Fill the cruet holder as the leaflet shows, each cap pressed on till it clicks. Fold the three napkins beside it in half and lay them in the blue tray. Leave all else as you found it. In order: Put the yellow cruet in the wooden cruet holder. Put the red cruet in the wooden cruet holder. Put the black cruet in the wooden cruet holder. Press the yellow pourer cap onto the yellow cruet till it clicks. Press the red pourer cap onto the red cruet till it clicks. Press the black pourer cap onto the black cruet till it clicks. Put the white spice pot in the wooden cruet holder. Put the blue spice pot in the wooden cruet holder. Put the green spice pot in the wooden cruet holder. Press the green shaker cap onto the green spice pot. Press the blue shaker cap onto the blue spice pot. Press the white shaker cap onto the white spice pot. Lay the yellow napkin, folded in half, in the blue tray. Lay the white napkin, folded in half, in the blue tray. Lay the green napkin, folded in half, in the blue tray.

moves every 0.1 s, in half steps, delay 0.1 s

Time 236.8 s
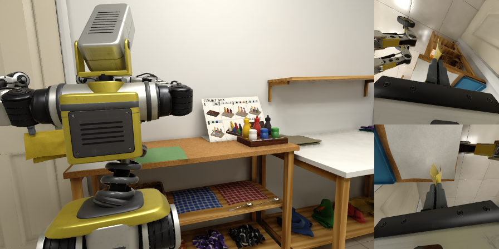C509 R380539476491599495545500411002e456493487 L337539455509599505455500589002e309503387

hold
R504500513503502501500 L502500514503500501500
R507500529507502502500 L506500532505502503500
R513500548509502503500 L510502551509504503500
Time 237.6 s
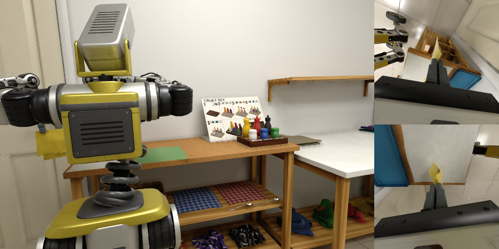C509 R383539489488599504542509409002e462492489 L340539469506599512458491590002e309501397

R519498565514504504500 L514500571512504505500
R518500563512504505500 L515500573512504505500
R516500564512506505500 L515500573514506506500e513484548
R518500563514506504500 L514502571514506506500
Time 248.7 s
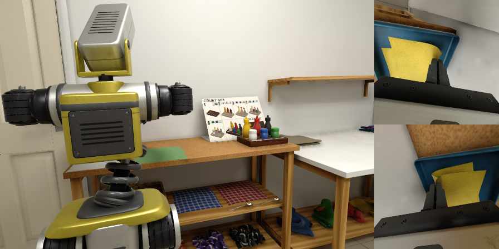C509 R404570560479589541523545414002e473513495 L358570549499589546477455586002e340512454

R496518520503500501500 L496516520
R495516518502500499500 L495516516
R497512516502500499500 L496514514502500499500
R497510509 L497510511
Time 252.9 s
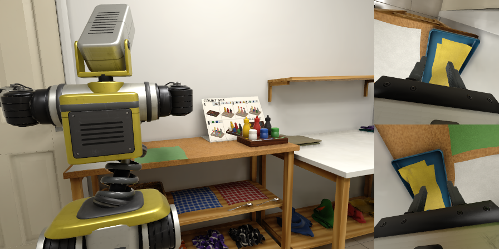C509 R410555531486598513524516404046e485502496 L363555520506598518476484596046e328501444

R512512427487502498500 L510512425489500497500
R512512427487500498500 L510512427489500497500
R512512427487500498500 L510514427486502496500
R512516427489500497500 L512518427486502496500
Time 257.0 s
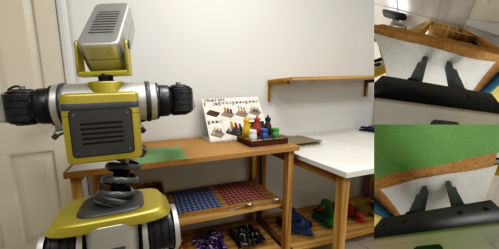C509 R417579493490599498523500403042e494514497 L370579482510600503477500597039e317510429

L500506500500500500497
R499508503500500500497
L500506500500500500497
R501506502500500500497
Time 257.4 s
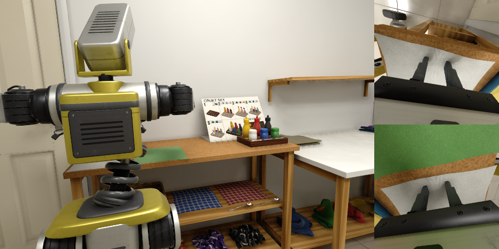C509 R417579493490599498523500403037e494514497 L370579482510599503477500597035e317510429

L501506502499500498497
R500506500500500500497
R500508500 L500506500500500500497
R500508500500500500497
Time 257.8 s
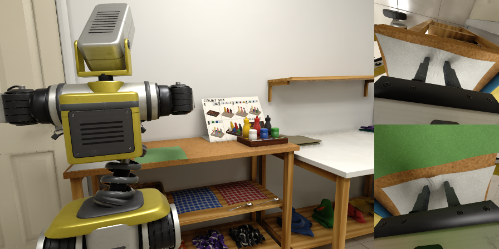C509 R417579494490599498523500403034e494514497 L370579482510599502477500597032e317510429

L500506500500500500497
R501506502500500500497
L498508501500500500497
R501508502500500500497
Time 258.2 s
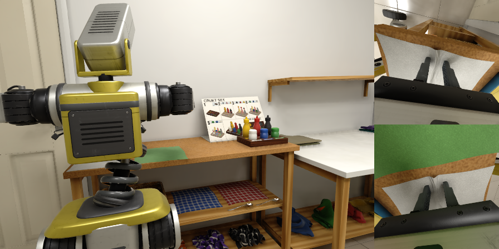C509 R417579493490599498523500403030e494514497 L370579482510599503477500597029e317510429

L498506501
R501508502500500500497
hold
hold
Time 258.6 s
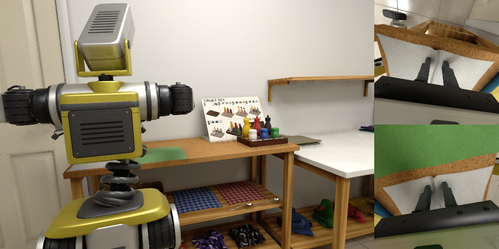C509 R417579493490599498523500403026e494514497 L370579482510599503477500597026e317510429

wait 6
R500506500500500500497 L498508501497500499497
L498508501496500499500
R501508502500500500497 L500506500496500499497
hold
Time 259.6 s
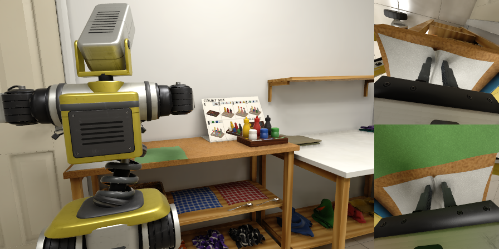C509 R417579493490599498523500403022e494514497 L370579483510599501477501597022e317510429

R501508502500500500497 L499506498498500501497
hold
R501506502500500500497 L501508496497500499497
L501506496
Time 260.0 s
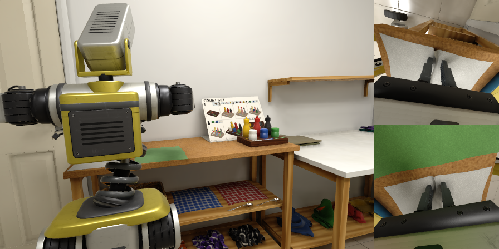C509 R417579493490599497524500403018e494514497 L370579483510599501476501597017e318510429

R500508500500500500497 L501506496497500499497
hold
R500508500500500500497 L499506496498500501497
hold
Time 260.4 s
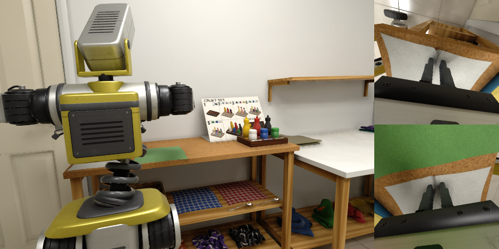C509 R417579493490599498523500403015e494514497 L370579483510599501476501597013e318510429

R501508502500500500497 L499506496497502499497
hold
R501508502500500500497 L499506498498500501497
hold
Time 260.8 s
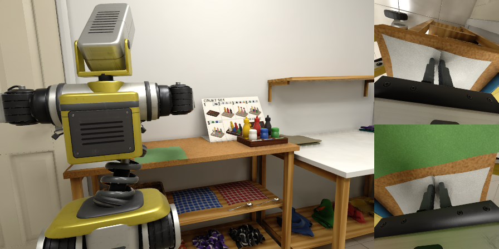C509 R417579493490599498524500403011e494514497 L370579483511599501477501597006e317510429

R501508502500500500497 L499506498498500501497
hold
R501506502500500500497
hold
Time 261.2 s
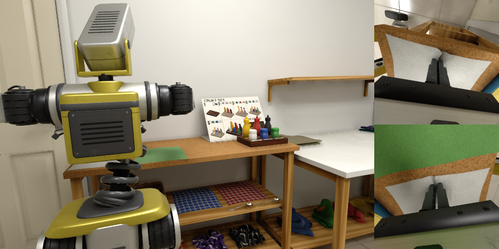C509 R417579493490599498524500403002e494514497 L370579483510599501477502597002e318510429

R501506502500500500497 L500506500500500500497
hold
R501508502
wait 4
R501502502 L498500501
R501494502 L500492500
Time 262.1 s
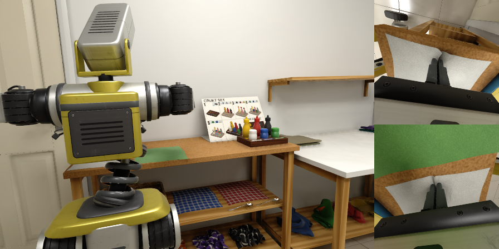C509 R417579493490599497524500403002e494514497 L370579483510599501477501597002e318510429

R500484500 L500482500
R500474500 L499476498
R500472500 L499474498
R500474500 L500474500
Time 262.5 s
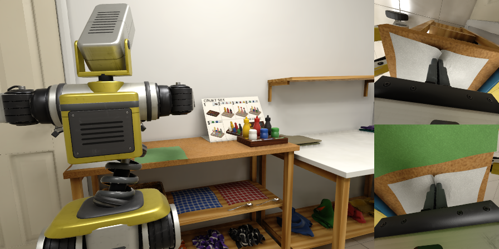C509 R417575494489599498524500403002e494512497 L370575482510599501477502597002e317508429

R500476500 L501476502
R502480499 L500480500
R502486499 L500486500
R500492500 L498492501
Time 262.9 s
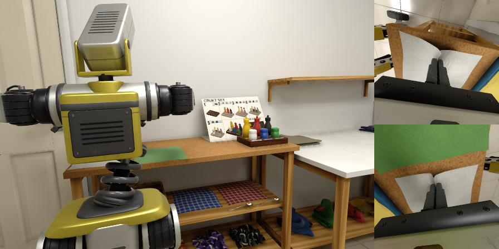C509 R417571494490599498524500403002e495510497 L370570482510599501477502597002e317507428

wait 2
R500500500 L500500500
hold
R500498500 L500498500
R500492500 L500492500
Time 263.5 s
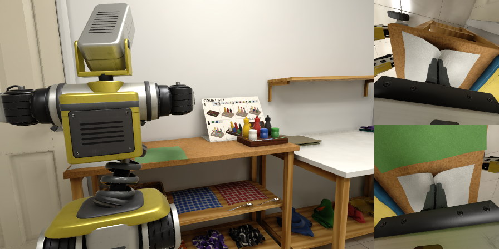C509 R417569494490599497524500403002e495510497 L370569482510599501477502597002e317507428

R500482500 L500482500
R500472500 L500472500
R500464500 L500464500
R500460500 L500462500
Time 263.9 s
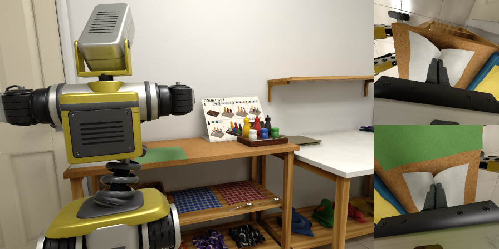C509 R417564494489599498524500403002e495507497 L370564482510599501477502597002e317505428

R502460499 L500460500
R500460500 L500460500
R500460500 L500460500
R501460502502500499500 L501460502
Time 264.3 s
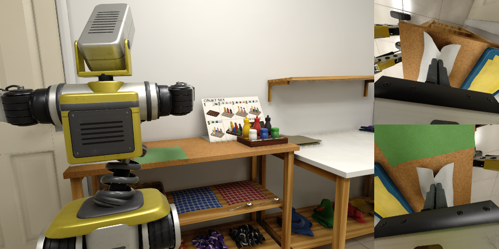C509 R417556494489599498523500403002e495504497 L370556482510599501477502597002e317502428

R500462506 L500460506502500499500
R500464515502500499500 L502464512504500501500
R500466521504500501500 L502468518504500501500
R503472528509500501500 L502474527507498502500e510482512
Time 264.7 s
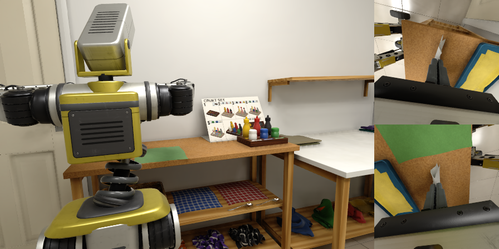C509 R417547496489599500524502403002e495499496 L370547485510599503477499597002e318499429

R503480535509498503500 L502480533509498503500e510482512
R502488539509498503500 L503486537511498503500
R502492539511498503500 L501490537511498503500
R501494537511498501500 L502494533509498503500
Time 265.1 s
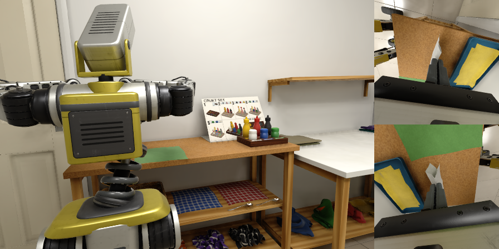C509 R417544504487599507525510404002e496497496 L371544492508599510475492597002e320496432

R502494531509498501500 L503496528509498501500
R501498523 L500496521
R500498515504500501500 L500498513504500501500
L500500506
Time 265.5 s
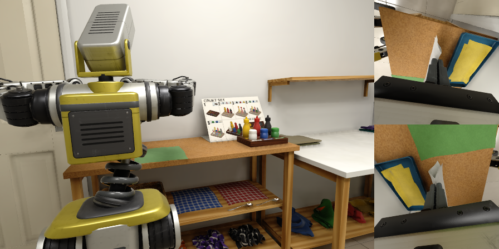C509 R417543509487598511525514404002e496497496 L371543497507599514475488596002e321496433

R501500502 L501500502
hold
hold
hold
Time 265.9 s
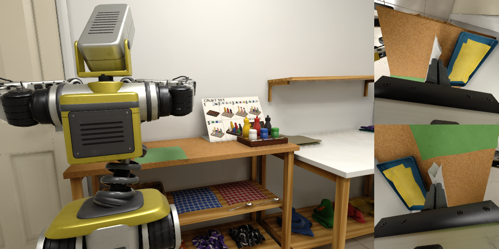C509 R417543510487598512525515404002e496497496 L371543497507599515475487596002e322496434

hold
hold
hold
hold
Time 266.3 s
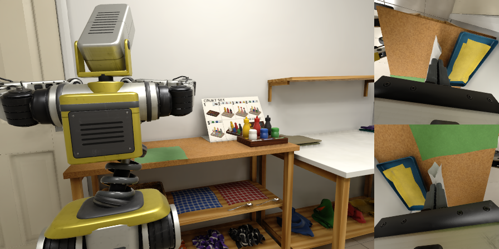C509 R417543510487598512525515404002e496497496 L371543497507599515475487596002e322496434

hold
hold
hold
hold
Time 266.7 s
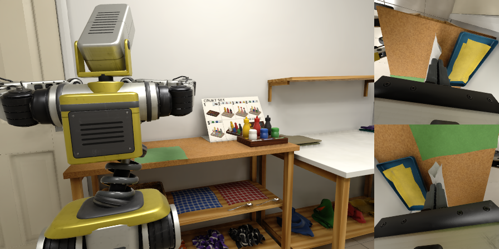C509 R417543510487598512525515404002e496497496 L371543497507599515475487596002e321496434

R498502507 L498502507
R497504516503500501500 L495504516503500501500
R493506525505500503500 L494506527504500501500
R491506532507500502500 L491508532507500502500
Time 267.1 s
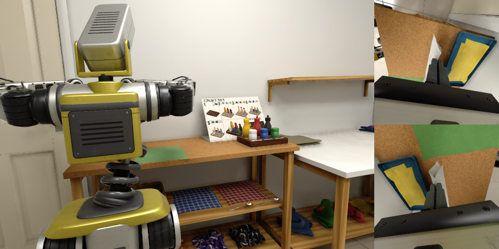C509 R417544513486598513525517405002e496498496 L370543500506598517475485596002e322496435

R490508535507500502500 L491508537507500502500
R491508537 L491508537507500502500
R493508536505500503500 L491508537507500502500
R491506537507500502500 L491508537507500502500
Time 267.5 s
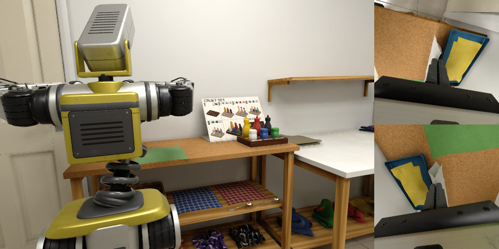C509 R415545520484597517525521405002e494499496 L368545508505598522475480595002e324497438

R490508535509500501500 L492508534507500502500
R490510535507502502500 L490510535507500502500
R493512536507502502500 L490512535507500502500
R492512534507500502500 L493512536507500502500
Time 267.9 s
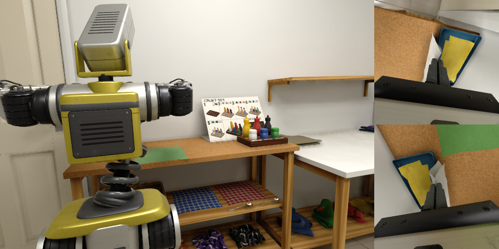C509 R413548528483596522524526406002e491500496 L366547516504596526476476594002e326499440

R492514534509500501500 L492514534507500502500
R492514534507500502500 L491516532507500502500
R491516532507500502500 L491518532509500501500
R491520530507500502500 L491518532507500502500
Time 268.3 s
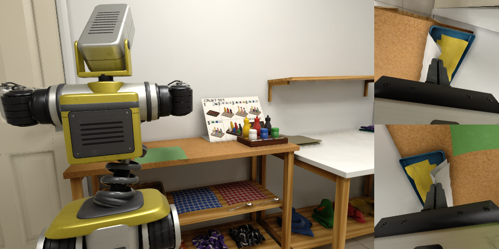C509 R411551535482595527524531408002e489502497 L364551523503595531476470592002e328501443

R493522530507500502500 L491520530507500502500
R493520532507500502500 L493520530507500502500
R493518532507500502500 L493520530507500502500
R493520530507500502500 L493520532507500502500
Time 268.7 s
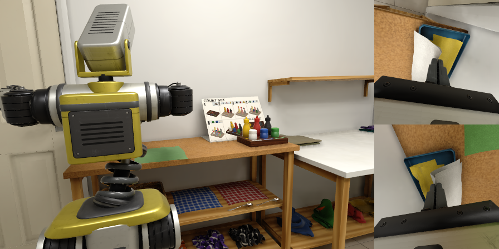C509 R409555541481593531523535409002e487504497 L363554529501594535476466591002e329503445

R493522530507500502500 L493522532506500500500
R493522530506500500500 L491522530506500500500
R493522530504500501500 L493522530507500502500
R493522530505500503500 L492520528505500503500
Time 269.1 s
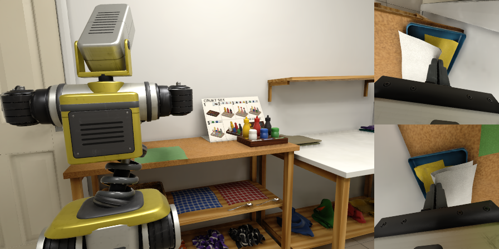C509 R408559547480592535523539411002e484507497 L361559535501592539477462590002e332506447

R494518527507500502500 L493518525504500501500
R495516523 L494516521504500501500
R497512516 L495512516
R497508509503500501500 L497508511503500501500
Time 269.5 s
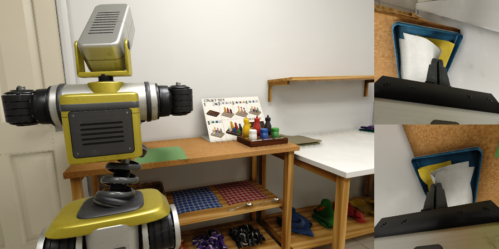C509 R406564553479590538523542412002e480510496 L359563541500591542477459588002e335509450

R499502504
R501500502
hold
hold
R499502503 L499502504
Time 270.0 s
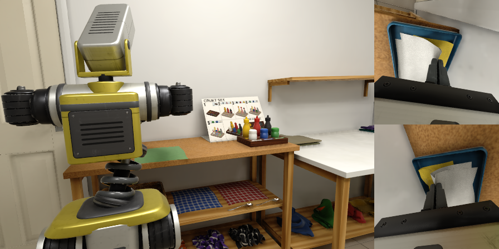C509 R406564553479590539523543413002e480510496 L360564541500591543477459588002e335509450

R498506507 L498506507
R496512514 L495512512
R495516516502500499500 L495516516502500499500
R495516516 L495516518
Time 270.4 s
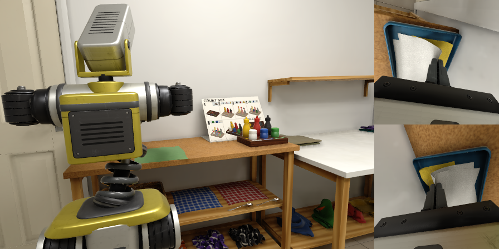C509 R405566555479590539523543413002e478512496 L359565543500591542477459588002e337510452

R497516516503500501500 L497516516503500501500
R497516516503500501500 L497516516
R497516518 L495516516503500501500
R495516516502500499500 L495516518
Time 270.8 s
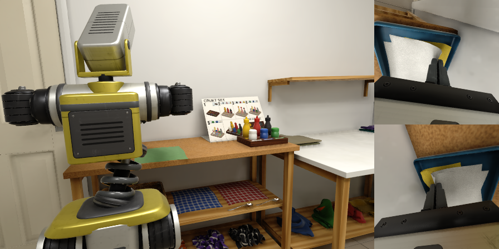C509 R405569559479589540523544413002e474514495 L358569547499590544478457588002e339512454

R494516514503500501500 L495516516503500501500
R497514516 L498514513
R498512513503500501500 L497512511
R498510507 L497508509502500499500
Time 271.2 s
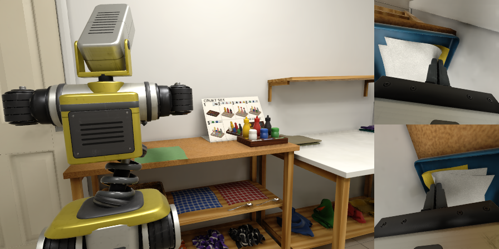C509 R404572562478589541522545414002e471516494 L357572550499589545478456587002e342515456

R499508504 L500506506
hold
hold
hold
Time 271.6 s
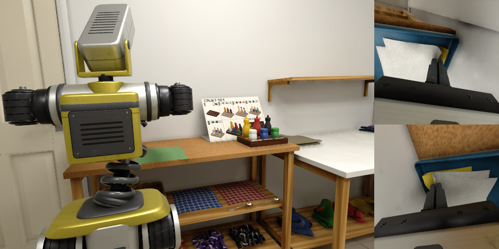C509 R404574563478588542522546414002e470517494 L357573551499589545478456587002e343515456

R498498501500500500516 L498500501500500500516
hold
R500500500 L500500500
hold
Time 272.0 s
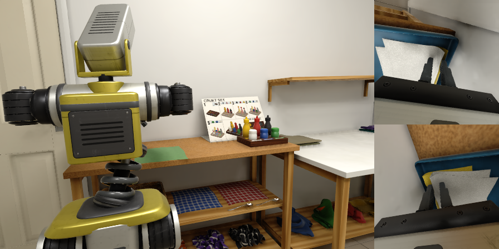C509 R403573563478588542522546414018e470516494 L357573551499589545478456587018e343515456

hold
hold
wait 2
R499488498 L499488498
R501476496497500499500 L500476494498500501500
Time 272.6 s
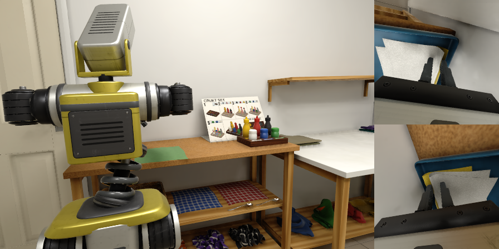C509 R403573563478588542522546414018e470516494 L357573551499589545478456587018e343515456

R503464491496500499500 L503464489496498499500
R505458484493500498500 L507458483493500498500
R507456475488500495500 L507458475489500497500
R509460468484500495500 L507458468484500495500
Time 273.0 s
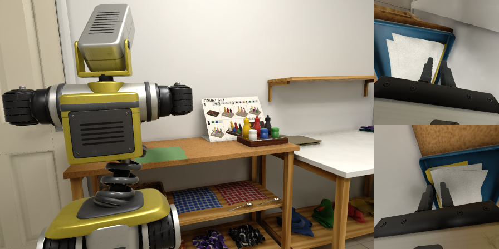C509 R404564560480591537523541412018e472511495 L358564547500591541477460589018e341510455

R507462464482500495500 L508460466482500495500
R510462465482500495500 L510462465482500495500
R507464468484500497500 L509466468484500497500
R506470473487500498500 L507472475486500496500
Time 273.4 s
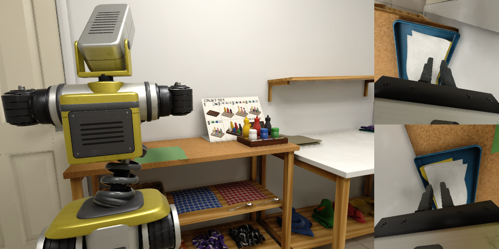C509 R406556552483595525524529407018e473506495 L360556540503596529476473593018e340505454

R505480482489500497500 L505480482489500497500
R505488488493500498500 L505486488493500498500
R502494493
L501498497
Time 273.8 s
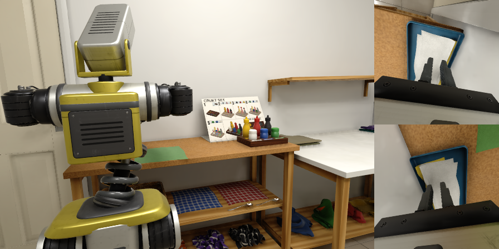C509 R407553549484597520525524406018e474505495 L361553537505597524475478594018e340503454

hold
hold
R515502493497500499528 L515502493498500501528e503490501
R532502483496500499500 L531504484496500499500
R552504473496500499500 L553504475494500500500
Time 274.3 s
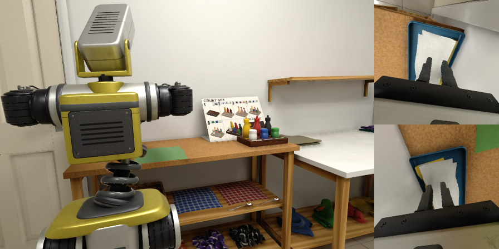C509 R408553549484597520525523406032e475505495 L362553537505597523475479594038e340503454

R567506466493500498500 L565506467493500498500
R574508462491500499500 L572508462493502498500
R574506462491502499500e585494496 L572508462493502498500
R573506460491502497500e579494491 L573506464493500498500
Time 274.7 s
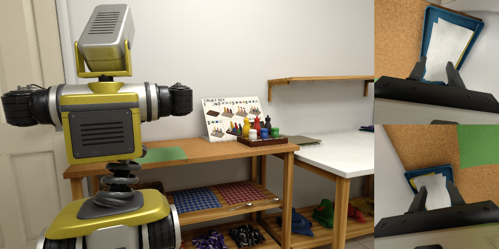C509 R423554541485598515524518405046e496505497 L376554529506598518476484596046e341502455

R574506462491500497500 L573506464493500498500
R572508462491500499500 L573506464491502499500
R572508462493500498500 L572508462491502499500
R574506462493500498500 L572506462493500498500
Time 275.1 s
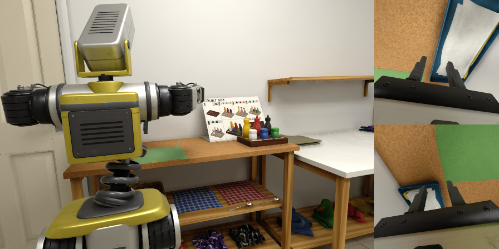C509 R437556534486599510524513404046e508505495 L390556523507599513476488596046e344501457

R574506462491500497500 L572506462492500496500
R574508462491502497500 L574508464491500497500
R572508462491502499500 L573508464491500499500
R572510462491500499500 L572510462491502499500
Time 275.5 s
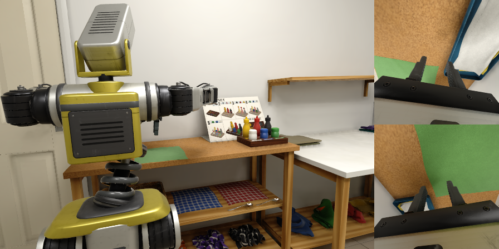C509 R455557525488599504524506403046e526507487 L408557514509599507476495597046e352502461

R572514462491500497500 L570514463491502499500
R568524464492500496500 L567526466493500498500
R565534467495500497500 L564534469
R559544468 L558544471497500499500
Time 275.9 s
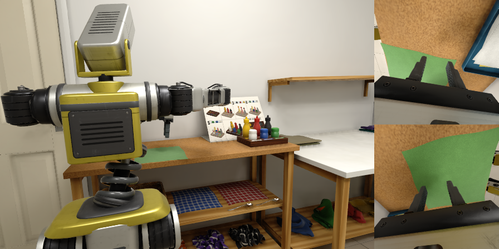C509 R470561517490599498523501403046e538509479 L423562506510600501476501597046e360504464

R552552473 L552552473
R541552478 L541552478
R532548483 L531546484
R522536489 L520534489
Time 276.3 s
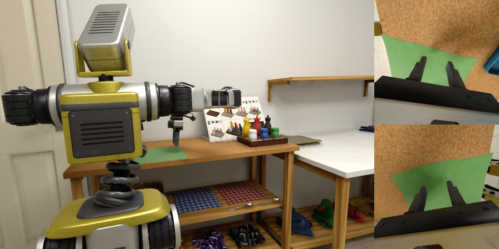C509 R480572512490599498524500403046e546512472 L433572501510600501476502597046e366510466

R515524493 L513524494
R508512498 L508512498
hold
L500500500
